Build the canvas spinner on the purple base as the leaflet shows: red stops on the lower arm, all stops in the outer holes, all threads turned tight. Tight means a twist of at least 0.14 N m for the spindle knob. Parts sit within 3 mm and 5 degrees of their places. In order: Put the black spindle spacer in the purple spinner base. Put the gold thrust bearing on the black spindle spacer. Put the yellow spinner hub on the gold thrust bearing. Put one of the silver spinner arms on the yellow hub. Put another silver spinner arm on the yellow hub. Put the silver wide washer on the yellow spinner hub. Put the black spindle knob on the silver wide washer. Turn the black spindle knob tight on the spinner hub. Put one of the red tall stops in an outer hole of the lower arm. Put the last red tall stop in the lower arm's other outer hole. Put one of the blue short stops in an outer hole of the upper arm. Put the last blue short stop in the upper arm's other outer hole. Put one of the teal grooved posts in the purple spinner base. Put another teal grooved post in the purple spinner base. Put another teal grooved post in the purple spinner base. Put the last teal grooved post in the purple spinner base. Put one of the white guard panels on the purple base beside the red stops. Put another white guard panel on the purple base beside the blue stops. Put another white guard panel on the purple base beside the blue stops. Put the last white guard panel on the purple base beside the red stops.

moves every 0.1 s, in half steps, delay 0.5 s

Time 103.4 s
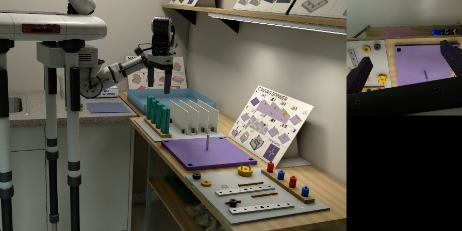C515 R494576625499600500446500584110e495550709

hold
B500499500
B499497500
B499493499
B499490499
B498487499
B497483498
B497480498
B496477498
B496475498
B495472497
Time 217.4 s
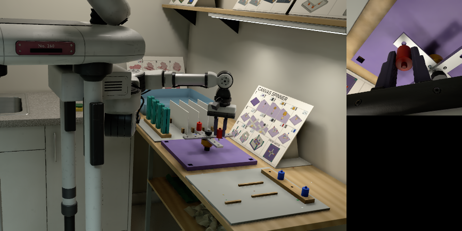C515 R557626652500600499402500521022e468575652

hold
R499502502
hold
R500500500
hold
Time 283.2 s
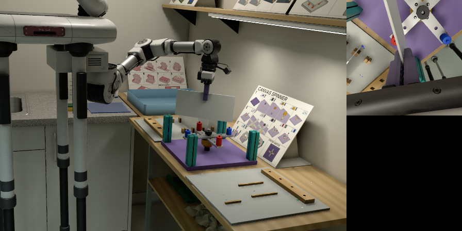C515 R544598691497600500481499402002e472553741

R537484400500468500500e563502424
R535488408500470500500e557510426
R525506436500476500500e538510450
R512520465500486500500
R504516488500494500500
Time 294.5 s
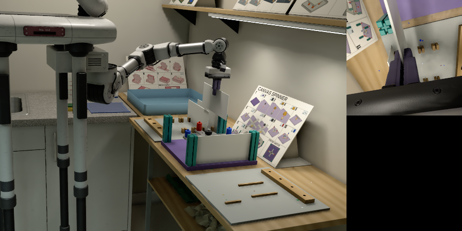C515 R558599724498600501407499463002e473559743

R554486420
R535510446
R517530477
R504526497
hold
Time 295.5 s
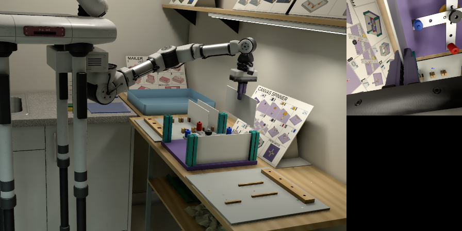C515 R582594688498600502407499463002e501557717

R500518500
R501512498
R502506496
R502506496498500499500
R500512500496500498500
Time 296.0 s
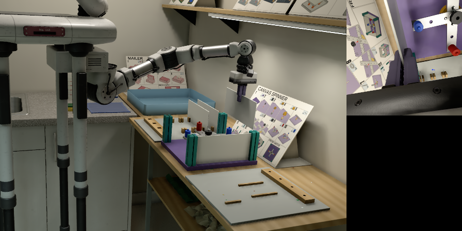C515 R581597688499600502407499463002e501558718

R498518504496500498500
R497526505496500500500
R498542504
R499558502
R500574500
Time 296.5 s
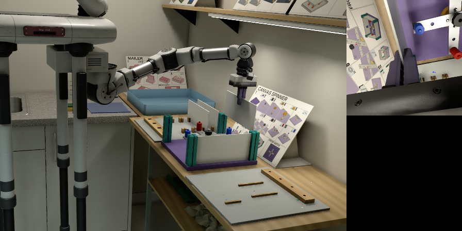C515 R582600687499600501407499463002e501559718

R500582500
R500578500
R500568500
R500546500
R500526500
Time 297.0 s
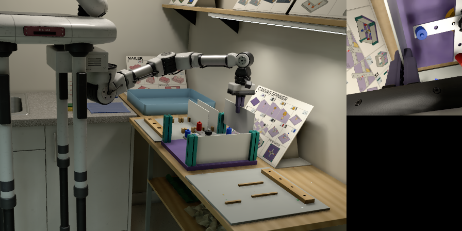C515 R581611688499600499407499463002e500564722

R500510500
hold
hold
R500502500500500500518
hold
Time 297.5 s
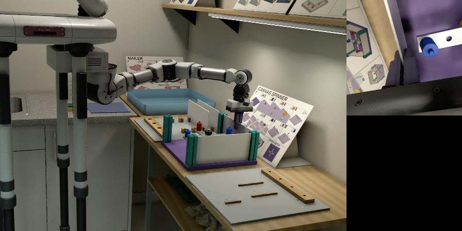C515 R582628688499600499407499463002e500573725

hold
hold
R500500500
hold
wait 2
R499472502
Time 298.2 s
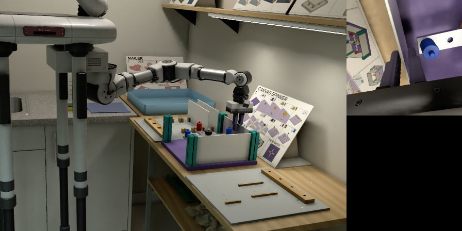C515 R581629688499600499407499463020e500574725

R496442507
R489422526
R477420547500500500516
R466436573
R458462589
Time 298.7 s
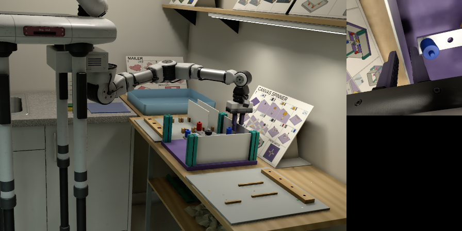C515 R581629688499600499407499463020e500574725

R455482598
R454490600
R454494600
R454494600
R452494599
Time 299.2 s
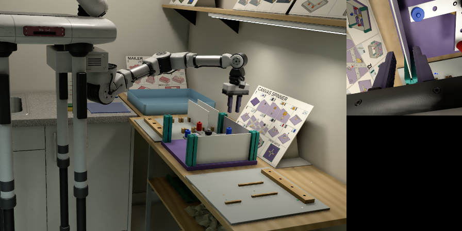C515 R576611700500600499407499463035e494565729

R452494599
R454494600
R454494600
R453494602
R453494602
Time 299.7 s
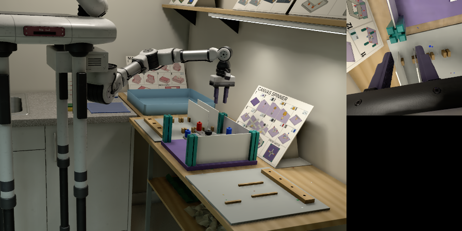C515 R564608725500600499407499463036e478564742

R454492600
R457496590
R469510563
R484522535
R494518515
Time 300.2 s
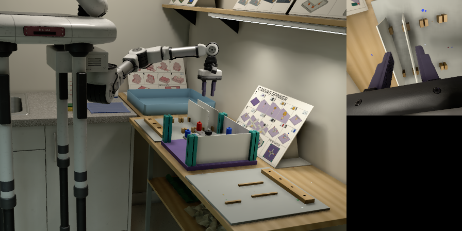C515 R550606755500600499407499463036e464565749

hold
hold
hold
hold
R501526498501500498484
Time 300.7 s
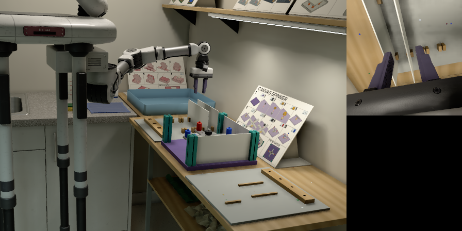C515 R542608772500600499407499463036e456567752

R501552498
R500564500
R502562501
R500554500
R500546500
R500542500
